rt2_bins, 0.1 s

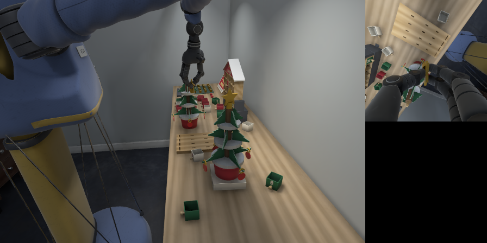R 621 23 336, -4 18 -98, -97 -22 0, 0, tips 0 -11 176, 15 12 177, -15 11 178. Base. Camera 343 -969 611, 19 88 -43, 97 -24 -6

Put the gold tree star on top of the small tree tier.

0 134 144 133 128 128 118 255 128 128 128 128 128 128 128 128 128 128 128 128
